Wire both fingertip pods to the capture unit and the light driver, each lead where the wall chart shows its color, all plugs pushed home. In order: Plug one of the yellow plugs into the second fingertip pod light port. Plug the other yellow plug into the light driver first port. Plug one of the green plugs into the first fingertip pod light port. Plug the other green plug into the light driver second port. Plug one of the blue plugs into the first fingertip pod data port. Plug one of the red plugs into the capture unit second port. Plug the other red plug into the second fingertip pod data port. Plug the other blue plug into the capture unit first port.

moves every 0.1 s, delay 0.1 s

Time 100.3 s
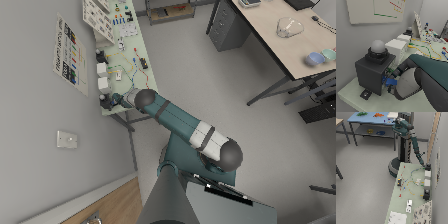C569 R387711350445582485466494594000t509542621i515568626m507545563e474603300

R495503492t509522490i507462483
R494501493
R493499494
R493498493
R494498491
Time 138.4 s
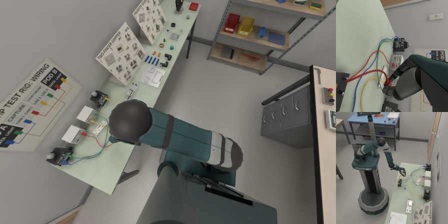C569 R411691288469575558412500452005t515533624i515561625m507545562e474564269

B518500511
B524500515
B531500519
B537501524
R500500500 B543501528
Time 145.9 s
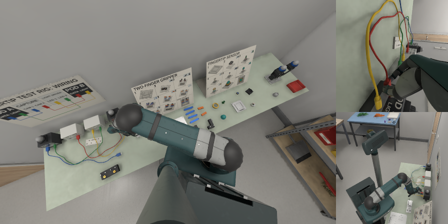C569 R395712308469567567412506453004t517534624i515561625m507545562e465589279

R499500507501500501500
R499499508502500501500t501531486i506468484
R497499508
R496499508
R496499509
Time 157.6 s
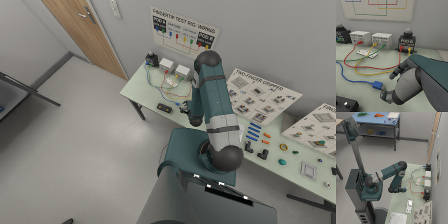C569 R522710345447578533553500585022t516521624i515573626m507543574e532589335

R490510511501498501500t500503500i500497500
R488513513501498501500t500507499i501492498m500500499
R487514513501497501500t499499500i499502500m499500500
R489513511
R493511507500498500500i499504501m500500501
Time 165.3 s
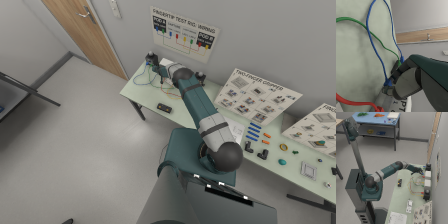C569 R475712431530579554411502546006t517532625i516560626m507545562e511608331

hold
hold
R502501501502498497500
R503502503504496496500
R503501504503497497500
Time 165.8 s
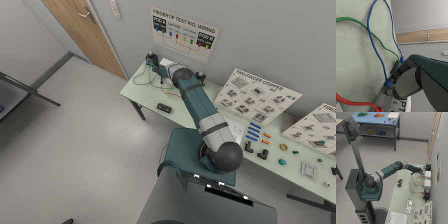C569 R475712431531577556410503544006t517532625i515560626m507545562e511609331

R503500504502499498500
R503500504
R504499503501500499500
R504499503
R504499503502500500500t499514496
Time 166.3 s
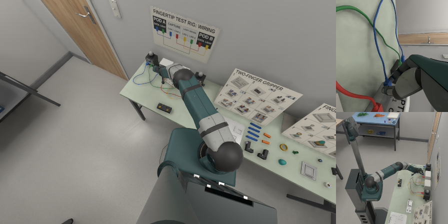C569 R477712433532574559410504543006t519532625i515561626m507545562e512610332

R504499502t498516495i503483494
Rt497518494i503480493
Rt498520493i504478491
R501500502t498523492i504475490
Rt499525490i505473488
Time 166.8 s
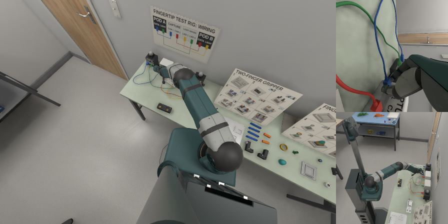C569 R478712433531573560410504543005t519533625i516560626m507545562e513610332

Rt498527489i503472487
Rt501527489
R500500500
R499499496500499500500
R498499493
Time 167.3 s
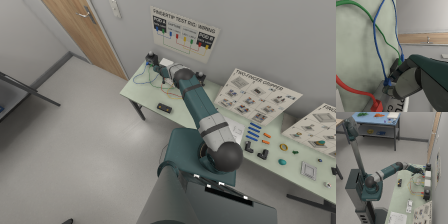C569 R478712433531573560410504542005t516533625i517560626m507545562e512609332

R496499492500499500500t503522492i503477491
R496500493t503514496i501485495
Rt503513496
hold
Ri502486495
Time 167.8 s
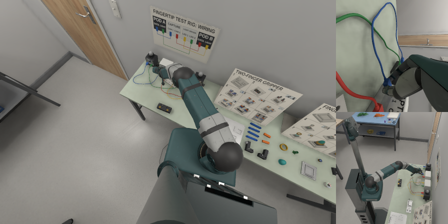C569 R476712430531573561409504541006t516532625i515560626m507545562e511607331

hold
R500500502499501501500
R500501506497503503500
R501502508496505504500
R501501507
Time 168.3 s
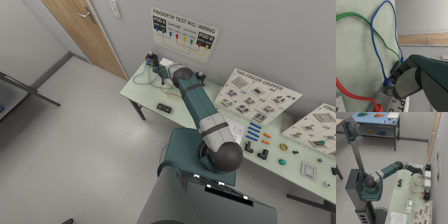C569 R476712432531576558410503544006t517532625i516561626m507545562e512610332

R502500505500501500500
R503498503
R504497503502500500500
R504498502
R504499502501500499500t501516495i502483494
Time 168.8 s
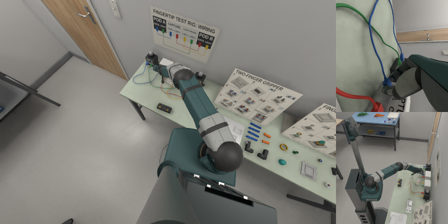C569 R477712434531576557411502546006t518532625i516561626m507545562e513611332

R504499502t501519494i502481493
Rt501521492i503478491
Rt501523491i504476490
R503500502t501526490i505473489
R503500502t502531486i505467484
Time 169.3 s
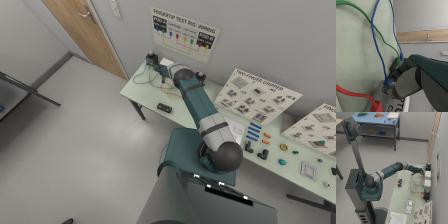C569 R478712434531575558411502545005t518533624i519561626m507545562e513610332

R503500503501500500500t503533485i503465482
R505500505
R507500505502500500500
R508500506i507465482
R508499507
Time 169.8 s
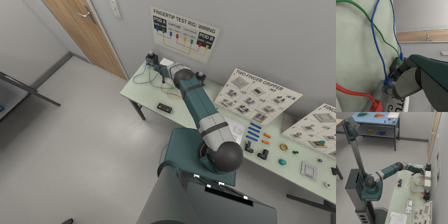C569 R478712435531574559411502545004t518534624i515561626m507545562e513611332

R507498507
R506500507
R506501507t500531486
R507502506
R508502505501500500500
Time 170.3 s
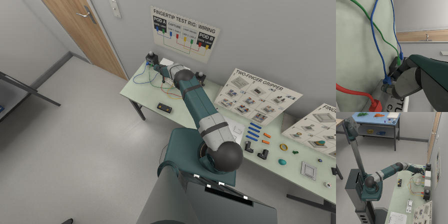C569 R478712436531574559411502545004t521534624i516561626m507545562e513612332

R508501505t499532485
hold
R508500506500501500500
hold
hold
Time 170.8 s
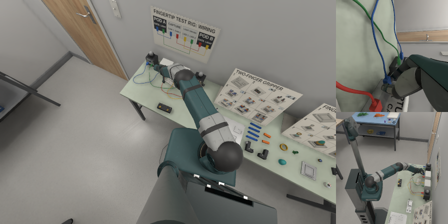C569 R479712436532574559411502545003t521536624i515562626m507545562e514612333

R508500503
R509500502501501500500
R509499503
R508498505
R507500506
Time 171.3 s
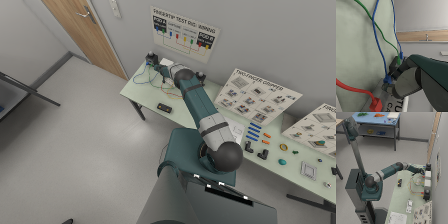C569 R479711435531574560411502545003t521537623i515563626m507545562e514611332

R507501507
R508502506
R508502505
R509501505501501500500
R509500504
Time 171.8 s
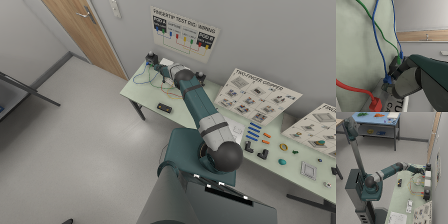C569 R479712436532574560411502545003t521537623i515563626m507545562e514612333

hold
hold
R509500502
R509500500
R508499501
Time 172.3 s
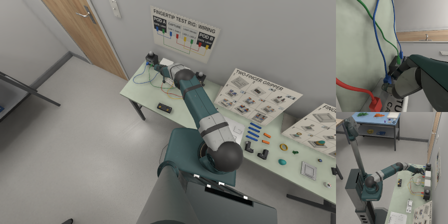C569 R480711435532573560411502545002t521537623i515564627m507545562e514611332

R507498504
R507500505
R507501505
R507502505
R509503504
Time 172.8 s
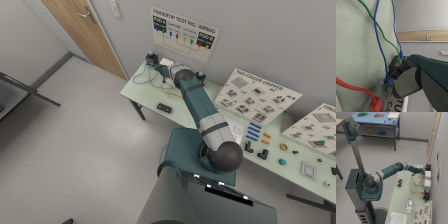C569 R479711436532574560411502545002t521537623i515563626m507545562e514612332

R509501504
R509500504
hold
hold
R505500501
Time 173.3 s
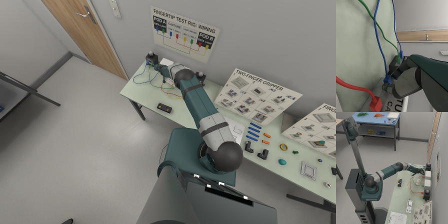C569 R480711436532573560411502545002t521537623i515564627m507545562e514611332

R502500498499501501500
R500500497498501501500
R500500497
R500500498499500500500
hold
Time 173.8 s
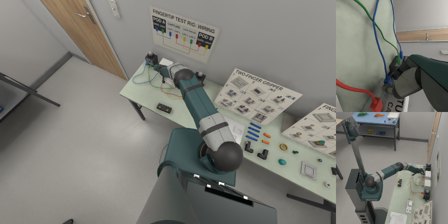C569 R478712435531575559411502545003t519536624i515563626m507545562e513611332

R503500500500500499500
R505500501501500499500
R505500501t503530486
hold
R505500501
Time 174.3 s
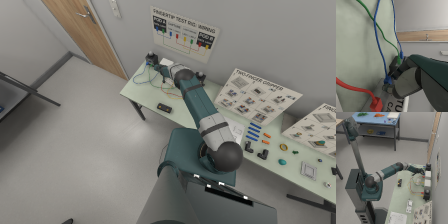C569 R479712435532574559411502545003t519536624i515563626m507545562e513611332

hold
Rt501523490i505471488
R501500500498501501500t500508497i501490497
R497501499497501501500t500499500i500501500
R496502497497501501500t500497500i499503500
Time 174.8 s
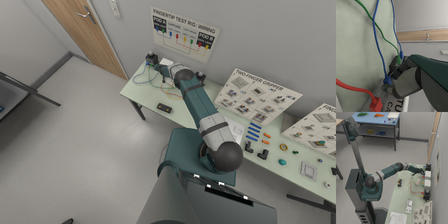C569 R478712435531575558411502546005t519535624i515564627m507545562e513612332

R497501496t500496500i499505500
R498500497t499492500i500506499m500499505
Rt497492500i500502499m500497506
R499500500t497495500m500499507
Rt497499500i500498499m499500506
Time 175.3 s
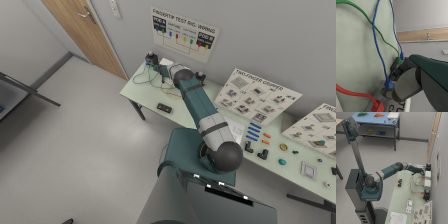C569 R477712434531577556411502546015t517526624i515569626m507543568e512611332

R500500500m499500505
R501499500t499505500i500494500m500500504
Ri500496500m500500503
Ri500496500
Rt500503500i501495500
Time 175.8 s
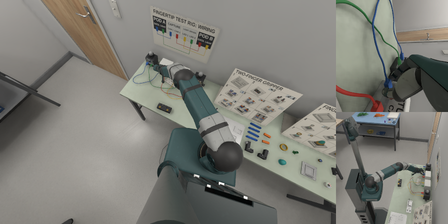C569 R478712434531576556411502546009t515530624i515564625m506543574e513611332

Rt500503500
Rt500503500i500497500
Rt500504499i500495498
Rt501513496i502485495m500500497
Rt502522491i504477490
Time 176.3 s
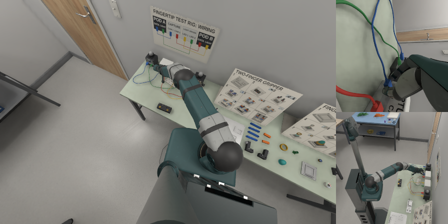C569 R478712434531576556411502546005t515532624i515561625m506543574e513611332

Rt502524491i504476490m500500497
Rt503524491i505476490m500500497
R500500499m500500497
Rm500500497
Rt504525490m500500497
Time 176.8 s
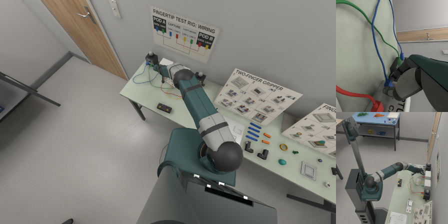C569 R478712434531576556411502546004t515533624i515560625m506544568e513611332

hold
Rt504528488i505473488m500500497
R502500500t505530487i506471486m500500497
R504500501t505531486i506470485m500500497
R505500502501500499500m500501498
R506500503i506469485m500501498
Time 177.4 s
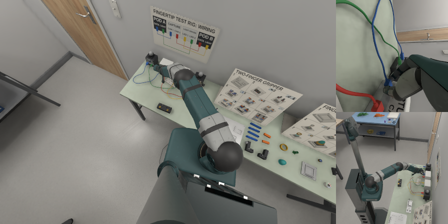C569 R478712434531576557411503546004t515534624i516561625m506544564e513611332

R506499504
R505498506
R504499506
R505501506
R506502506
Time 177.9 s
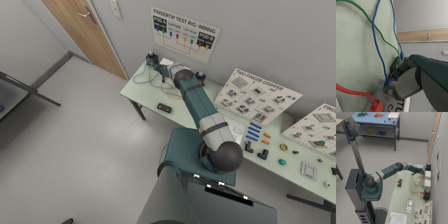C569 R478712435532576557411503546004t517534624i516561625m506545563e513612332

R506502505501501500500
R506502505
R506501505
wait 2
R502501502500500500500t502529487
R499501499499500501500
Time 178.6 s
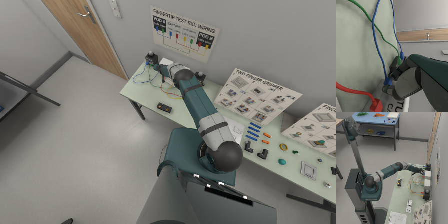C569 R479712435532576557411503545004t517534623i516561625m506545563e513612332

R498501499
R498500499499501501500
R498500499
R498501499500500500500
R501500501
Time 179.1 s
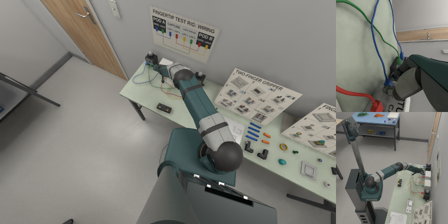C569 R477712434531577556411502546004t516533624i515561625m506545563e512611332

R503500502501500499500
R503500502
R502500502
R502500502
R503500502
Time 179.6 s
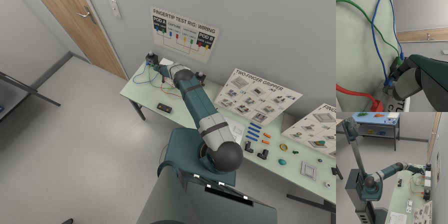C569 R478712435531576557411503546004t516534624i515561625m506545563e513612332

R502500502t501523491i504476490
R501500501t500508498i501491498
R499499499t500499500i499501500
R497494495t498497500i495502499
R497486493500499500500t499495500i498504499
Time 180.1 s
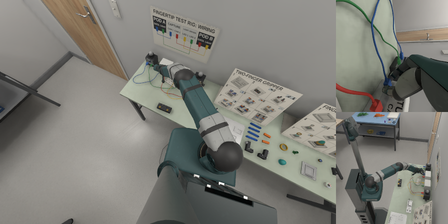C569 R478711434531576557411502546007t517531624i517563626m506545563e513610332

R496476486502499501500t499483500i498515499m500499505
R496469478504498502500t499485500m500499506
R496464469506498503500t499490500i499509500m500501507
R497462462508497503500i500502500m500500506
R499464456511497504500m500500505
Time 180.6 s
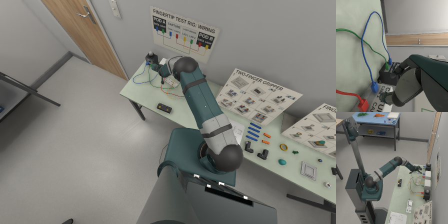C569 R475694421526572565409495542029t515517624i515577625m506544570e511586328

R500467454512497505500m500499504
R502474458512497505500
R503480465510498505500
R502487474508498504500
R502492482506499502500
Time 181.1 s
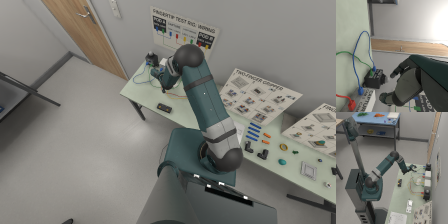C569 R475681401516559579409479535029t515516624i515577625m506543574e510571321

R502496490503499501500
hold
hold
hold
hold
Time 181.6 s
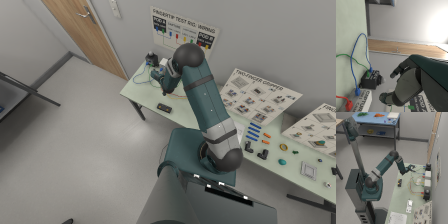C569 R475680399515557580409477534029t515516624i515577625m506543574e510571320

hold
hold
hold
hold
hold
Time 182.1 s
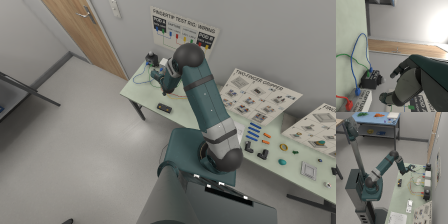C569 R475680399515558580409477534029t515516624i515577625m506543574e510571320

done
